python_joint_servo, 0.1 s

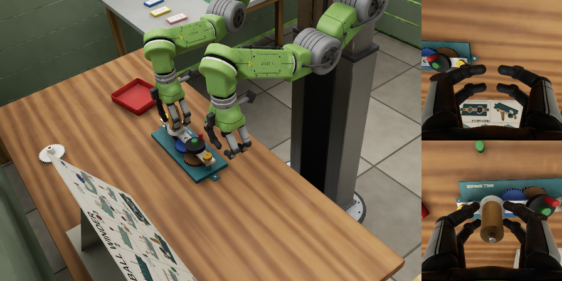R joints -20 -9 54 62 128 138 58, 474 -54 941, -1 0 -100, 1 100 0, 40, tips 18 -28 147, 18 28 147, -18 28 147, -18 -28 147. L joints 1 -23 71 66 64 -153 -26, 459 203 998, 0 0 -100, -1 100 0, 18, tips 18 17 131, 18 -17 130, -18 -17 130, -18 17 130. Torso joints 810. Base. Camera 907 908 1780, -37 -65 -67, -82 57 -10
right.servo_j([-0.349, -0.164, 0.949, 1.087, 2.232, 2.401, 1.020])
right.gripper.move(0.040)
right.move_thumb(0.018, -0.028, 0.147)
right.move_index(0.018, 0.028, 0.147)
right.move_middle(-0.018, 0.028, 0.147)
right.move_ring(-0.018, -0.028, 0.147)
left.servo_j([0.015, -0.399, 1.244, 1.154, 1.118, -2.664, -0.453])
left.gripper.move(0.018)
left.move_thumb(0.018, 0.017, 0.131)
left.move_index(0.018, -0.017, 0.130)
left.move_middle(-0.018, -0.017, 0.130)
left.move_ring(-0.018, 0.017, 0.130)
torso.move(0.810)
base.move(0.000, 0.000, 0.000)

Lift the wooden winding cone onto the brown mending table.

right.servo_j([-0.350, -0.168, 0.941, 1.097, 2.242, 2.388, 1.031])
right.gripper.move(0.032)
right.move_thumb(0.018, -0.022, 0.147)
right.move_index(0.018, 0.023, 0.147)
right.move_middle(-0.018, 0.022, 0.147)
right.move_ring(-0.018, -0.021, 0.147)
left.gripper.move(0.017)
left.move_thumb(0.018, 0.017, 0.130)
